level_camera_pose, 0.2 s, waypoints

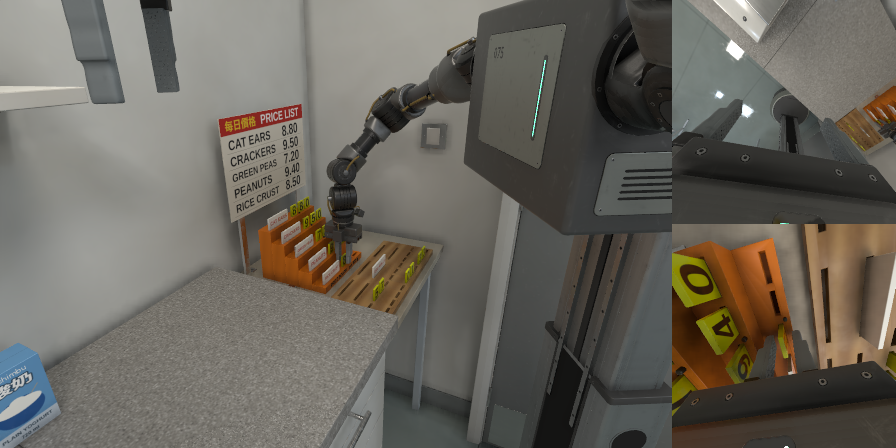R 13 589 1129, 0 100 0, 89 0 -46, 24. L -169 13 360, 0 100 0, -3 0 100, 110. Base. Camera 1435, -1 38 92, 100 2 0
R503647532500600500589500454024 L458503340500600500497500600110 B500500500

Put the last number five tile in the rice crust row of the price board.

hold
